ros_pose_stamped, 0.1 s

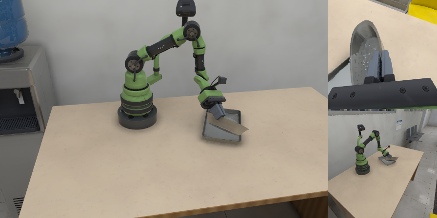R 367 60 124, 74 -45 -50, -34 -89 29, 4. Camera 719 -839 706, -49 71 -51, 82 57 1
pose: {position: {x: 0.3669, y: 0.0599, z: 0.1239}, orientation: {x: 0.861, y: -0.088, z: 0.453, w: 0.212}}
gripper: {position: 0.0040}

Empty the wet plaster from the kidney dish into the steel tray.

pose: {position: {x: 0.3499, y: 0.0092, z: 0.1168}, orientation: {x: 0.846, y: -0.263, z: 0.439, w: 0.147}}
gripper: {position: 0.0000}
